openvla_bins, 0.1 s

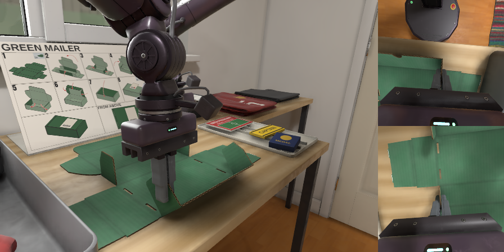R -23 40 679, 16 98 12, -69 20 -70, 2. L -38 105 412, 3 97 24, -68 19 -70, 2. Base. Camera 276, 4 -95 -30

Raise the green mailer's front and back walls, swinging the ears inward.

128 128 128 128 128 128 0 126 127 130 119 131 118 1 128 128 128
